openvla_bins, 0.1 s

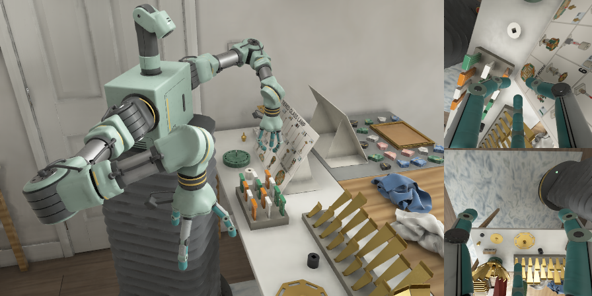R -57 203 867, 3 87 49, 30 -47 83, 142, tips 0 -82 147, 71 41 147, -71 41 147. L 199 -5 1584, 2 87 50, 32 -48 82, 31, tips 0 24 147, 20 -11 147, -20 -12 147. Base. Camera 969, -3 -87 -49

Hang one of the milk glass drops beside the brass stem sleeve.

128 128 128 128 128 128 255 128 128 128 128 128 128 128 128 128 129 141 115 128 128 128 55 128 128 128 128 128 128 128 128 128 128 128 128
